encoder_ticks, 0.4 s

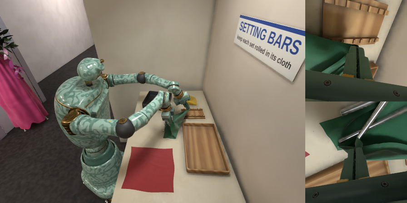R joints 112 21 -94 80 117 -95 102, 623 -74 104, 24 9 -97, 22 96 15, 2. L joints 105 10 -91 51 -133 79 112, 759 97 89, 53 -1 -85, 85 -2 53, 2. Torso joints 226. Base. Camera 577 -816 786, -7 82 -57, 100 5 -5
3320,2286,983,2960,3384,970,3210,2,3242,2161,1014,2632,540,2949,3320,2,226,0,0,2048

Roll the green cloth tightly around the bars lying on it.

3327,2295,971,2935,3329,993,3258,3,3232,2161,1013,2633,528,2930,3334,3,226,0,0,2048
